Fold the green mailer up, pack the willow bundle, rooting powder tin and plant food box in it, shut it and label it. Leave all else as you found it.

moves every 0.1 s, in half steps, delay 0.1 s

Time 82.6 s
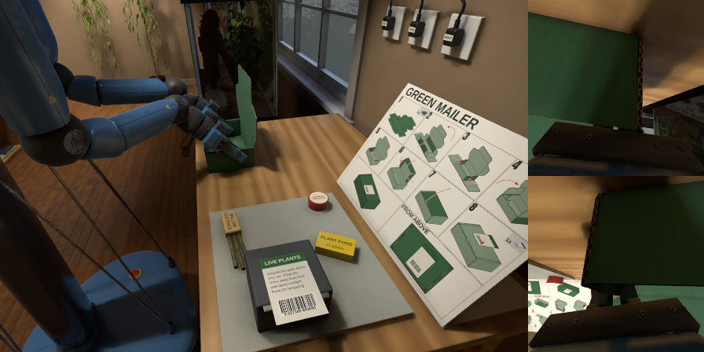C534 R482616437572570506475517595017e410558361 L467619491568572517476500597013e355559451

R501538502500502500500
R501546502498502501500
R501542502497502502500
R502526503497502499517
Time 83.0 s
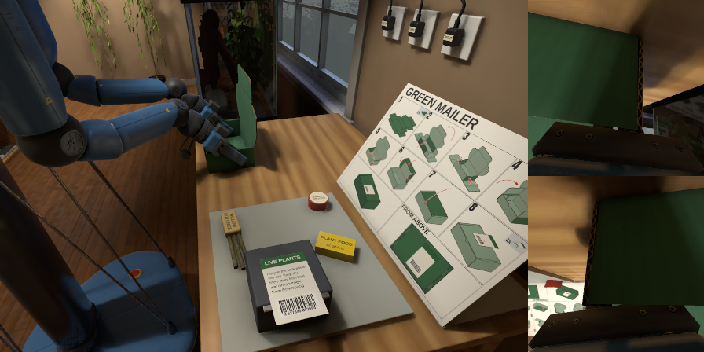C534 R482619437571570508475514596019e410558361 L466618491568572518475499597013e355558451

R504510502502502499500
R505488504509502499500
R505462504514504496500
R502438503518502499500
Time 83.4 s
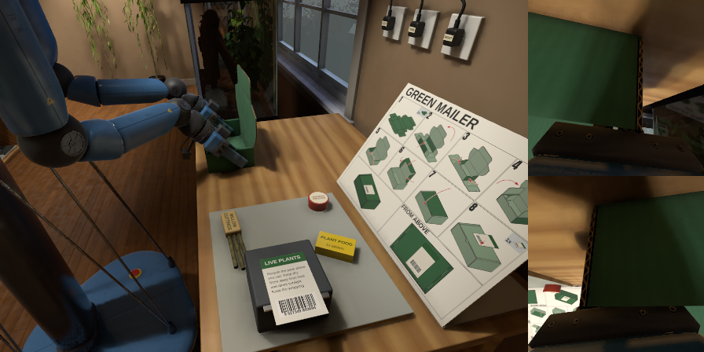C534 R482617438569572511475509596036e409559359 L466618491568572517475500597013e355559451

R500418500514500501500
R501408497510502501500 L502502496
R501426490507508503500 L513502483501494497500
R500454472505518509505 L523502468501490497500
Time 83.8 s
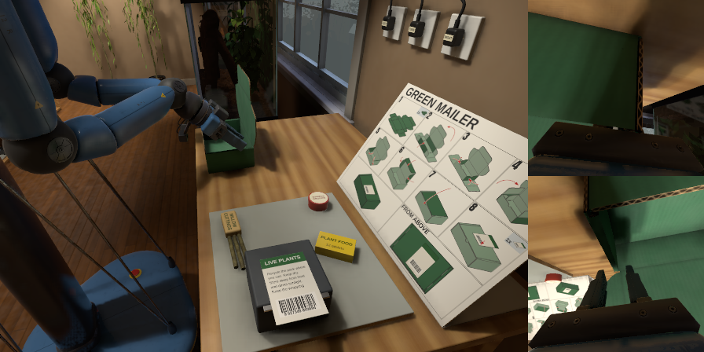C534 R481599437568571517476500597036e407559355 L467618490568572518475500597013e355559451

R500476434512540521500 L529502459501488497500
R499488398518560529509 L531502458501488497500
R497496387520564533500 L530502456499488498500
R496500393517562532513 L528502457499488498500
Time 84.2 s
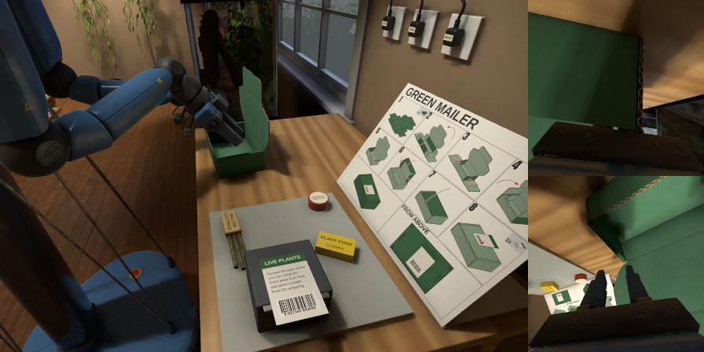C534 R481595424561579505504490599036e405558352 L472618482566571523468499595013e357559451

R496502397516560530500 L529502459501490497500
R497502399516560530505 L528502462501490497521
R497502399517560532500 L518502475
R497502399517560532504 L507496491
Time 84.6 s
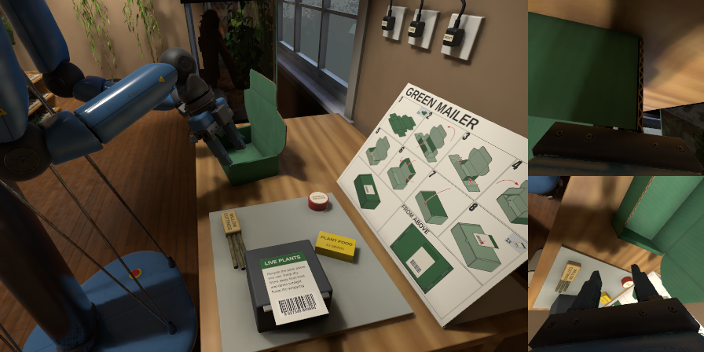C534 R480595401540591494551483585054e401558350 L478618473564571528461499592013e363558451

R497500399516560530500 L502466499499498498500
R496500397516560530504 L501430502
R496500397518560529500 L498414504496494498500
R497500406515556526500 L492418507486488497500
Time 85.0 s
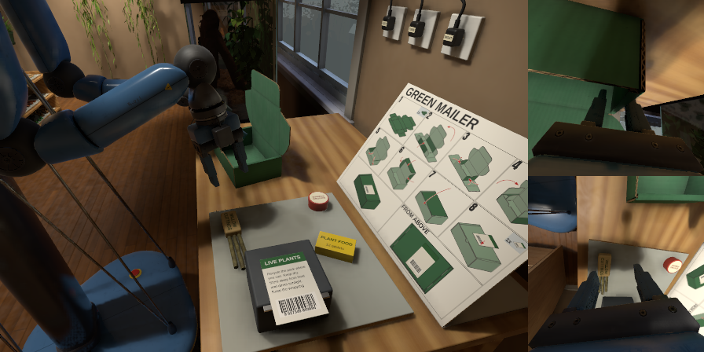C534 R479595378515599495586490551062e398558353 L479611472564571528460500591034e362558451

R497500441509534515500 L480430517463472492500
L469440526440454489500
R501500497498502501500 L469442530426444489500
R500500500 L474440530417442489500
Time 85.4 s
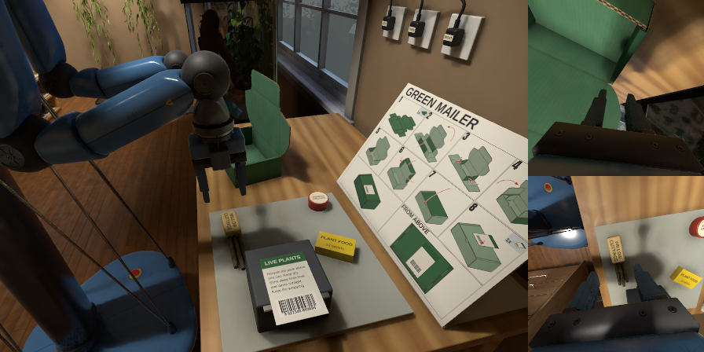C534 R478595365502600501597498526062e401558357 L473593476562576520438532572034e359558452

L484438524411446493500
L499436517410450498500
L514432512407456505500
L529430506402466512500
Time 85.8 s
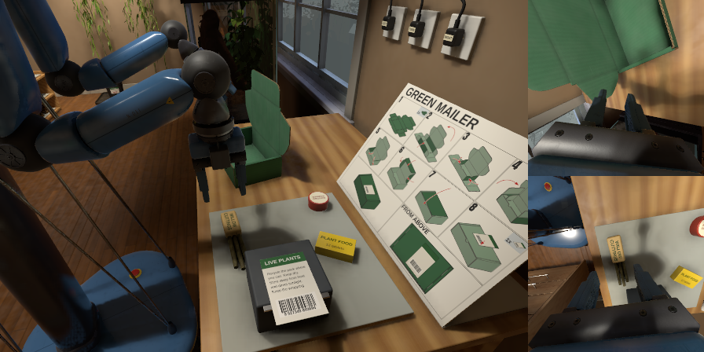C534 R478595365502600500597498526062e401558357 L470581481562579496423561517034e364558454

L546430498403478525500
R501500502 L556430492407490535500
L557440489420500541500
L553454487434508545500
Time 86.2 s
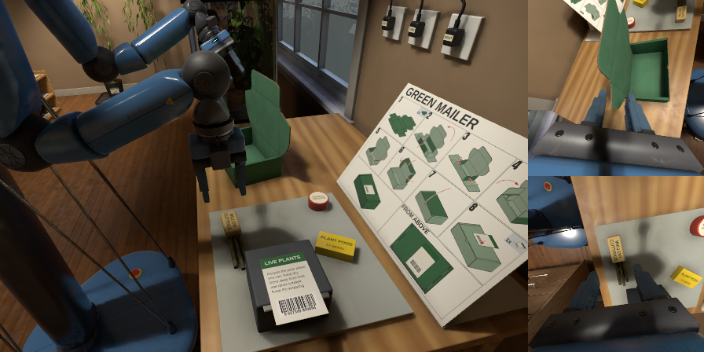C534 R478595365502600500597498526062e401558357 L481564480549568446413531461034e391548474

L544462488447508539500
L524478493470504520500
hold
hold
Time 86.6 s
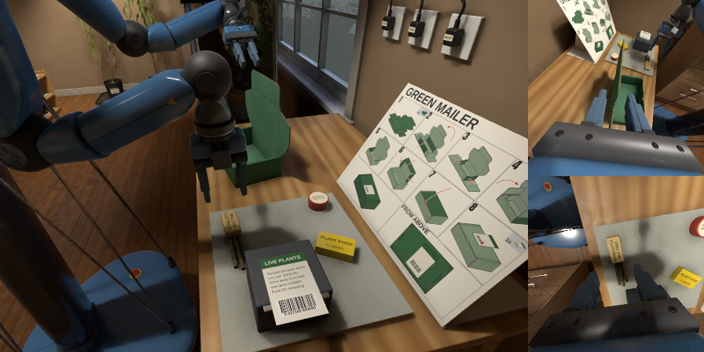C534 R478595366501600500597499526062e401558357 L489558478531557424408497461034e403538481

L497498499502500499500
hold
hold
L500500500
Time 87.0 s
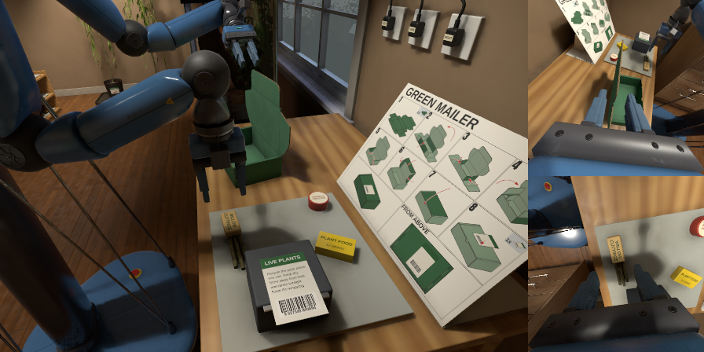C534 R478595365502600500597498526062e401558357 L488558478531557424408498461034e403538481

L497498499
hold
hold
hold
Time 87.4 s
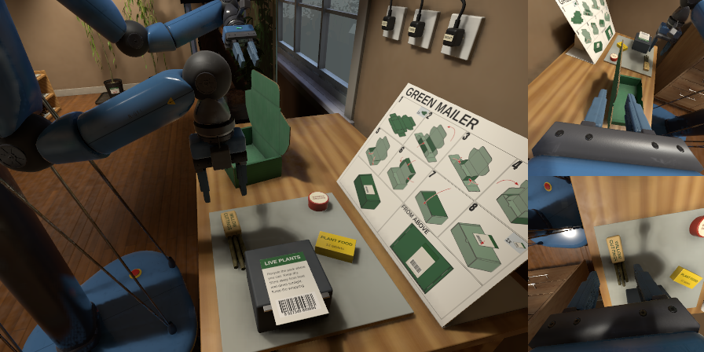C534 R478595365502600500597498526062e401558357 L488558478531557424408498461034e403539481

R505544501
R508588502499500503500
R505602501
R503594501
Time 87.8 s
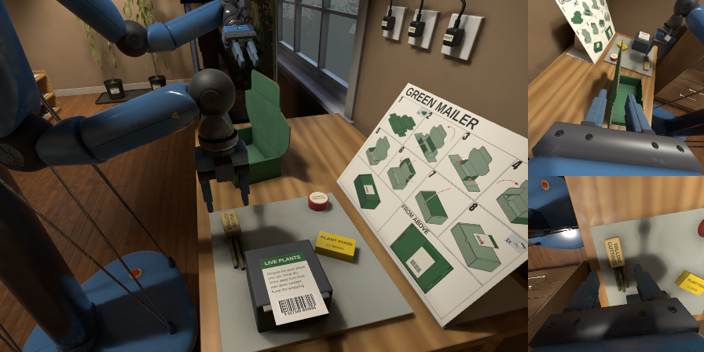C534 R479604366500600500597500526062e400558357 L488558478531557424408498461034e403539481

R498570501
R497540499
R500516500
R500504500
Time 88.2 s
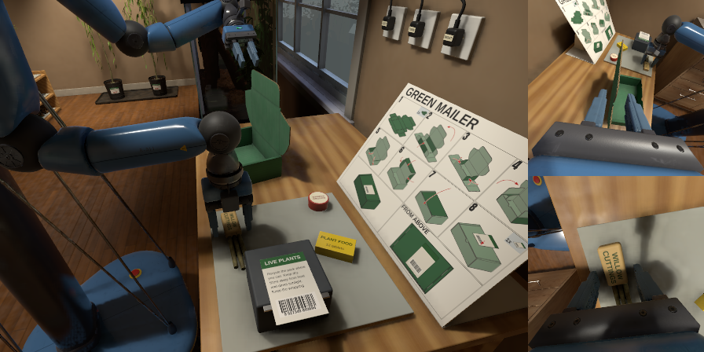C534 R479620366500600500597500526062e400558356 L488558478531557424408498461034e403539481

hold
R500500500500500500468
hold
hold
hold
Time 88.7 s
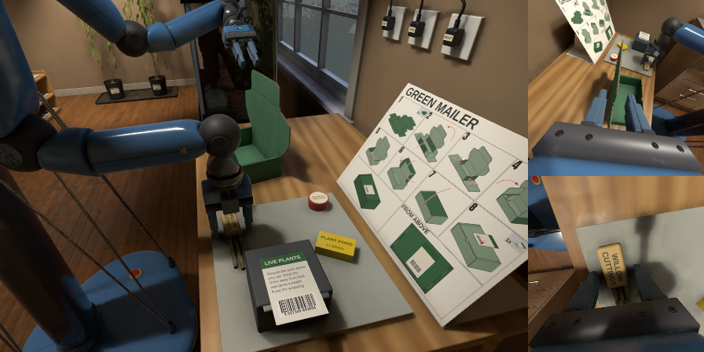C534 R479621366500600500597500526061e400558356 L488558478531557424408498461034e403539481

hold
hold
hold
R500500500500500500493
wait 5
R500474500500500500490
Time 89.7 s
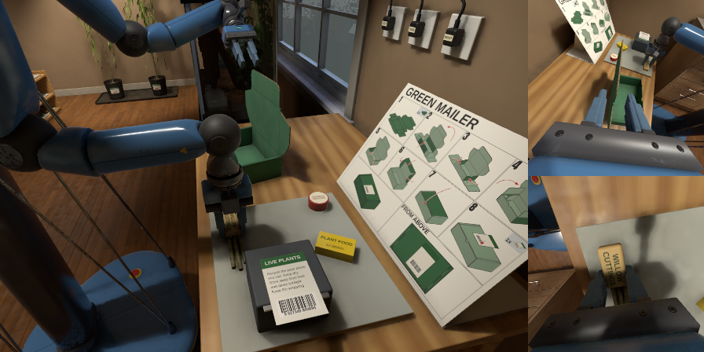C534 R479621366500600500597500526035e400558356 L488558478531557424408498461034e403539481

R500448500
R499424498
R498408501
R498416515
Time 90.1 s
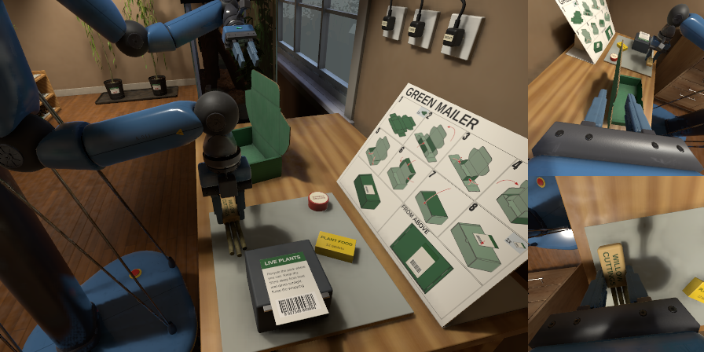C534 R479605366501600500597499526035e400558357 L488558478531557424408498461034e403539481

R497436534501498502500
R495464561501496502500
R494488583500496500500
R492502596500496500500
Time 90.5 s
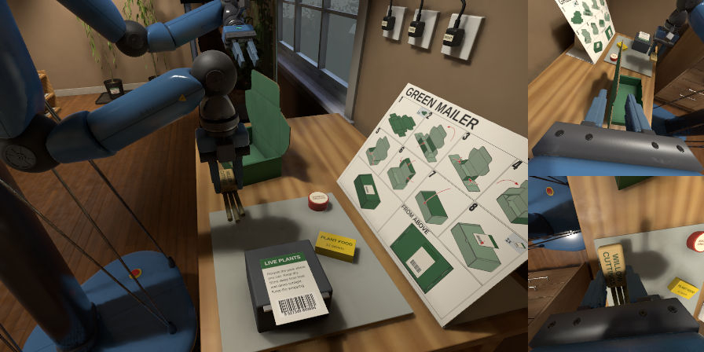C534 R478596376500600500596500527035e403558356 L488558478531557424408498461034e403539481

R491508601501494502500
R492510603503494501500
R492510603502496499500
R491510601502496499500
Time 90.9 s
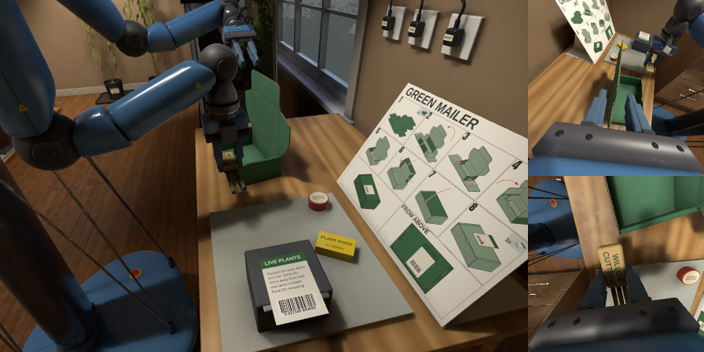C534 R477598398500600499595500531035e409559358 L488558478531557424408498461034e403539481

R494510602503494501500
R494510602503494501500
R492510603
R492510603500496500500
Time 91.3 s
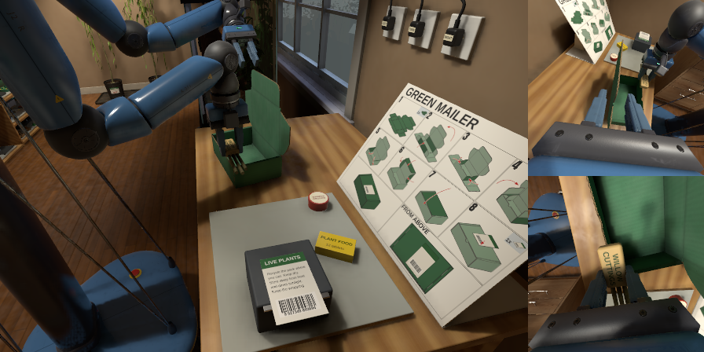C534 R475600420500600500594500535035e418558365 L488558478531557424408498461034e403539481

R492508603500494500500
R491508601503494501500
R494508595503496501500
R496506559
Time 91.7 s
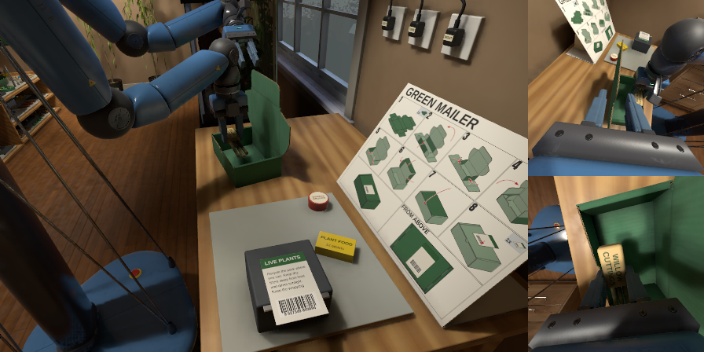C534 R474602443500600499592500538035e425555378 L488558478531557424408498461034e403539481

R498502520502498499500
R500500500
hold
hold
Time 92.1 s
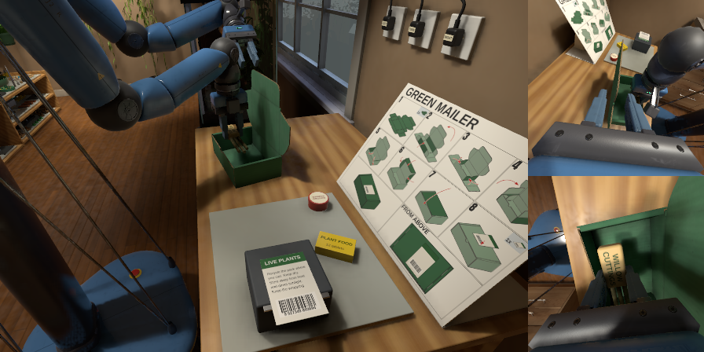C534 R474603448500600500592500539035e427553383 L488558478531557424408498461034e403539481

hold
R501536502
R499572503500498500500
R498580501
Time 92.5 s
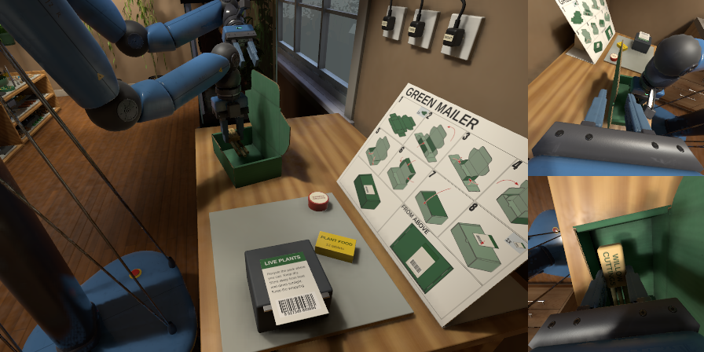C534 R474608448500600500592500539035e427553383 L488558478531557424408498461034e403539481

R500568500
R500548500
R500528500500500500513
R500512500
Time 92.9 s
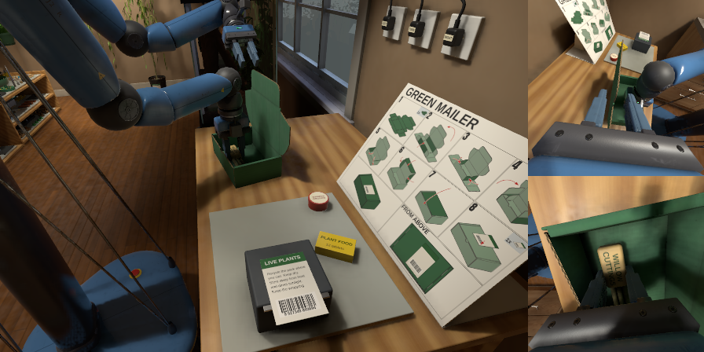C534 R474622448500600500592500540035e427553384 L488558478531557424408498461034e403539481

hold
hold
hold
hold
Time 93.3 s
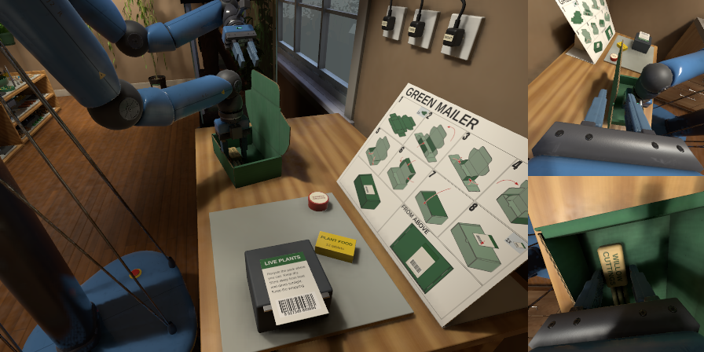C534 R474622448500600500592500540048e428553384 L488558478531557424408498461034e403539481

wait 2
R498450501
R498400501
R499386498
R500396496500498500500
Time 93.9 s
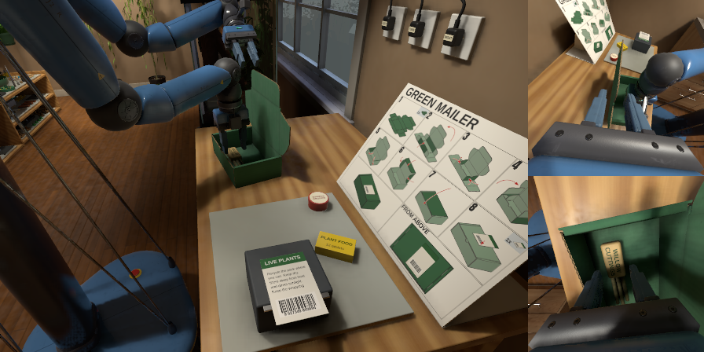C534 R474612448500600500592500540048e427553383 L488558478531557424408498461034e403539481

R506428487
R515462470498494501508
R535484434497488499500
R553492403496482498500
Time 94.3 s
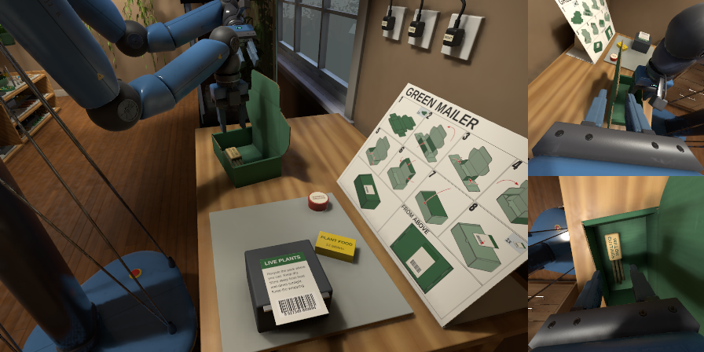C534 R476595443500600500590499544048e427554380 L488558478531557424408498461034e403539481

R555496397496480498500
R550498405496482498509
R551500414496480498500
R555500420497478495500
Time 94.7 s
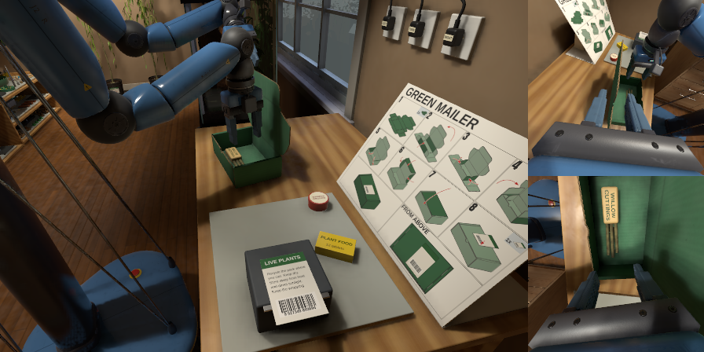C534 R486595424502600499584499554062e427555374 L488558478531557424408498461034e403539481

R560500424497476495500
R564500429495474496505
R570500434495470496500
R575500439494468494506
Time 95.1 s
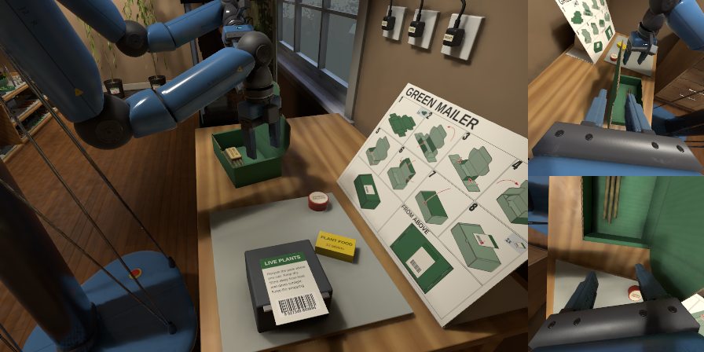C534 R499595407505600498572498569067e429555369 L488558478531557424408498461034e403539481

R583498443494464494500
R587498447494460494505
R590498453494458494500 L500500500
R587498459494460494500
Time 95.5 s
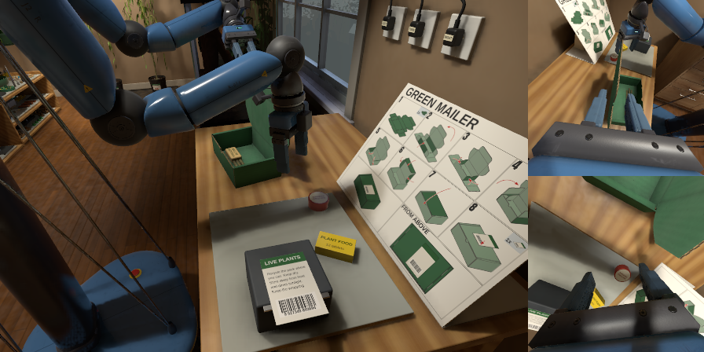C534 R517595394509599496551499586078e438553369 L488558478531557424408498461034e403539481

R556498476497474495500
R519498493
hold
R498498501499500498500
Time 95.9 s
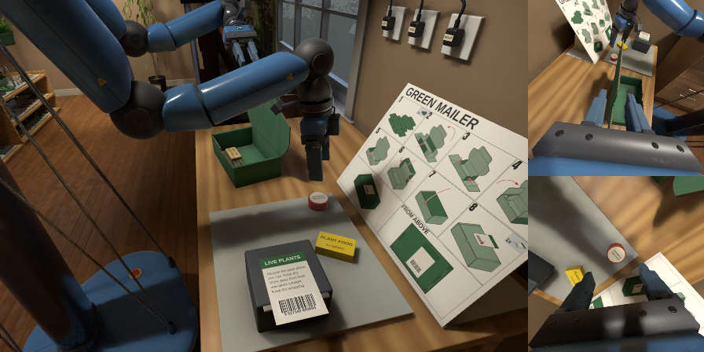C534 R529595388513599496533500595078e446550368 L488558478531557424408498461034e403539481

R498506501
R503544501
R505582501
R505598501
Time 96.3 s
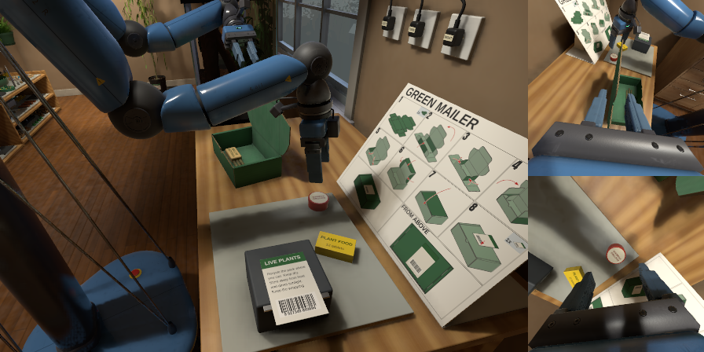C534 R529601388513599495532500595078e445550368 L488558478531557424408498461034e403539481

R503594501
R500568500
R498540501
R498516501
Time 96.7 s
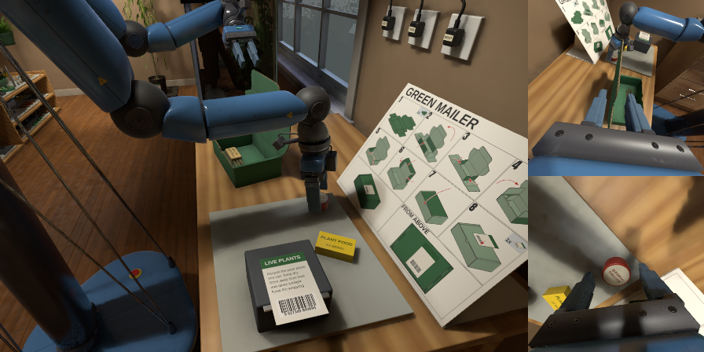C534 R530618388513599495533500595078e446550368 L488558478531557424408498461034e403539481

hold
hold
R500500500500500500464
hold
hold
